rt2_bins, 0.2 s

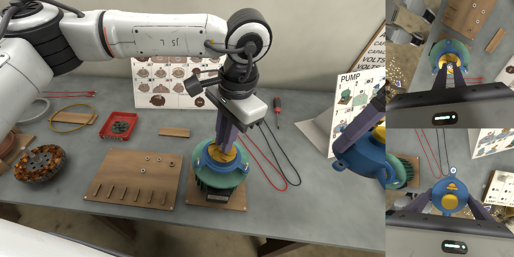R 451 -286 261, 0 0 -100, 15 -99 0, 108. L 428 14 203, 0 0 -100, 72 70 0, 18. Base. Head 15 48. Camera 147 20 560, 65 18 -74, 26 -97 0

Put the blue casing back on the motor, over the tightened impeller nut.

0 128 128 128 128 128 128 61 128 128 134 128 128 128 208 128 128 128 128 128
